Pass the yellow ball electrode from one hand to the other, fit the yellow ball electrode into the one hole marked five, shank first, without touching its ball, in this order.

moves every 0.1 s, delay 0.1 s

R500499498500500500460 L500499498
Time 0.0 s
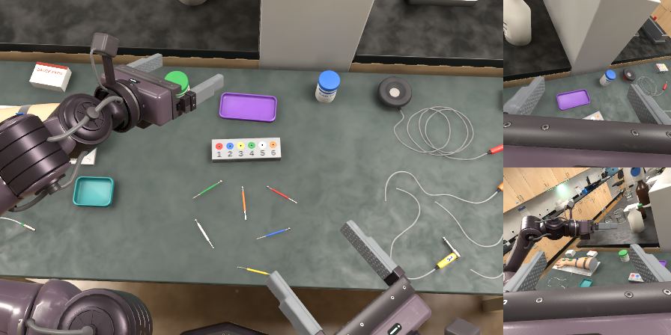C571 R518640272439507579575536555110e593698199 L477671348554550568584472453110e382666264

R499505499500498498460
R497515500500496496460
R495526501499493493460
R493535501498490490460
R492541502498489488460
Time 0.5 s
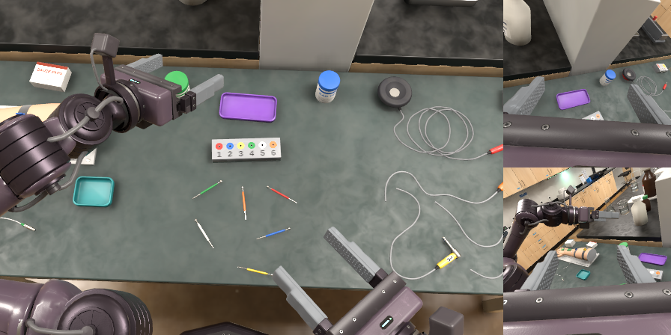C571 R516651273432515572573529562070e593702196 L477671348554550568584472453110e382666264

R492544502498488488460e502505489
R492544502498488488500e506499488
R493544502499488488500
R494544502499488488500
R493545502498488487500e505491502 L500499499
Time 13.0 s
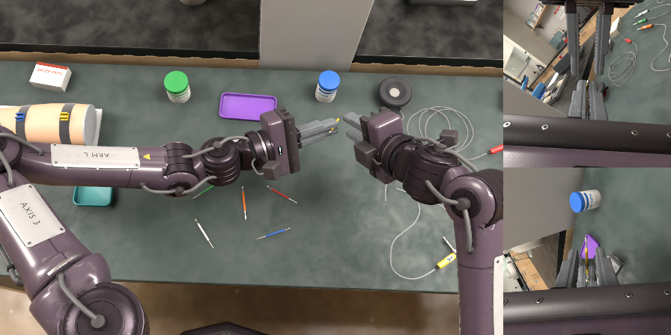C571 R545702339464565566530576442022e579683224 L539704340593508536516579440002e406667306

R490501489508491488500e504510493 L488503501489493501500
R487506493509490488500 L486504502487492501500
R487507494508490487500 L486504502487491501500
R487506494509490487500 L487504501487491502500
R487507493509490488500 L486504501486491502500
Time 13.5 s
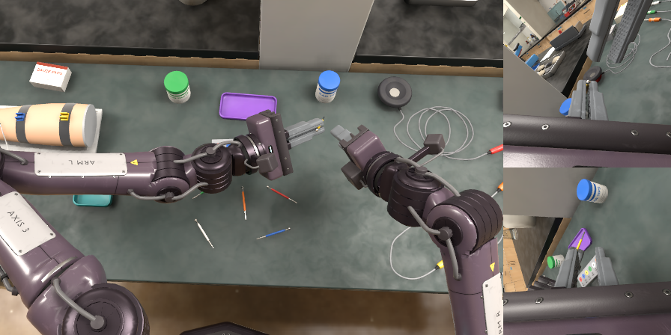C571 R539703334467563570556573461022e583687219 L532707341587519546525564427003e402666301

R487507493509490487500 L485504501486491502500
R486505494509490487500 L485505501486491502500
R487506493508490487500 L486505501486491502500e495502492
R487507493509490487500 L486505500486491502500e495504493
R487507493509490488500 L486505500487491501500
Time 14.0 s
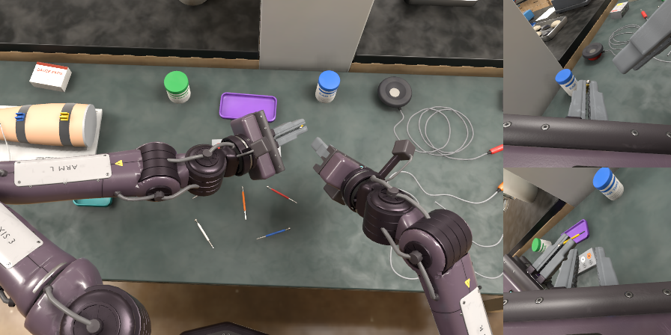C571 R532708331468559574578561486022e586690215 L524710342577535553537543418003e397666296

R487506493509490488500 L486505500487491502500
R486505494509490487500 L486504500486491502500
R487506494508490487500 L485504500486491502500
R487506493508490487500 L485505500486491502500
R486506493509490487500 L485505500486491502500
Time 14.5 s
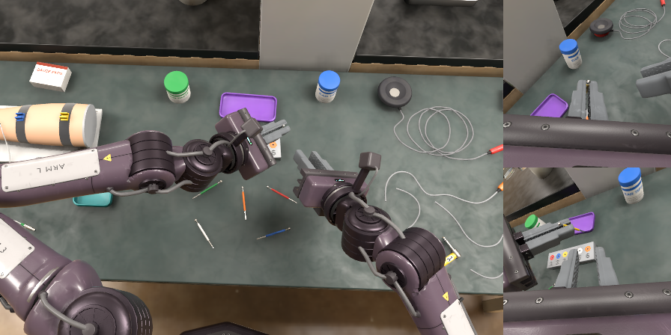C571 R525712328467554577591540511022e588692212 L516713343566552554550522417003e395667293

R486506493509490488500 L486505500486491502500
R487507493509490488500 L486505499486491502500
R487507493509490487500 L487507499488492501500
R487506494509490487500 L489511499490493501500
R488504494507491489500 L492515498493495501500
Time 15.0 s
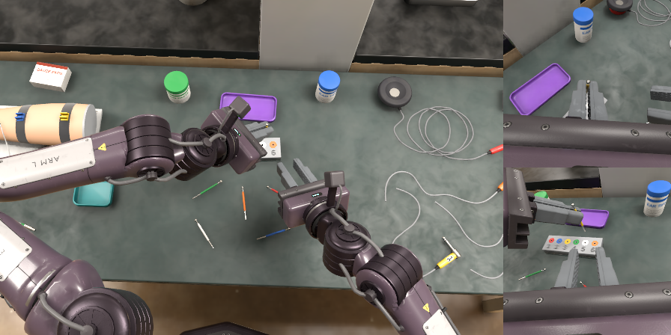C571 R517716325464549580593512534022e589692210 L509717343557566549563503423003e395667293

R491504495505494492500 L497515499
R495502496504496495500 L500510499499500500500
L500504498
hold
hold
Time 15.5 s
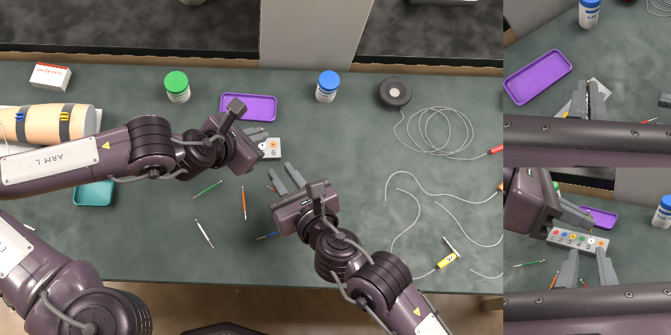C571 R514717323463547580590499543022e590691210 L507722343555569547566499425003e395666294

hold
L500501498500500501500
L501504498499500502500
L501504498
L500503499
L499503499
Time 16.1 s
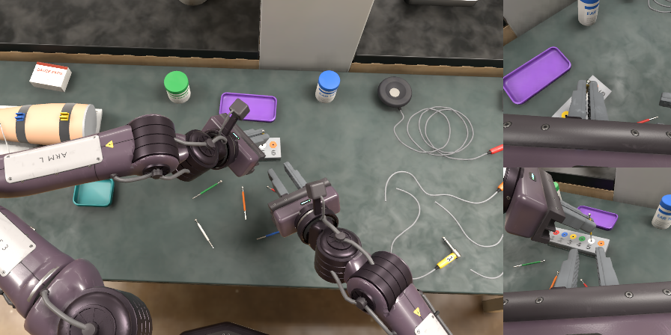C571 R514717323462547580590500543022e590691210 L507724343554570547566500425003e396666295

L499503498
hold
hold
L500499499
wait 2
L500502499
